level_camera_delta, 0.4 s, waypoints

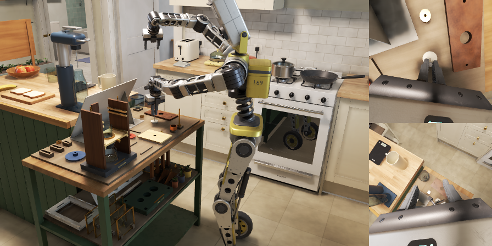R -189 354 1999, -14 82 55, 97 0 24, 60. L -174 729 1904, -8 99 15, 87 0 50, 11. Base. Camera 804, 0 38 92, 100 -1 0

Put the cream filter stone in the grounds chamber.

R500500500 L494431381500481500489 B500500500
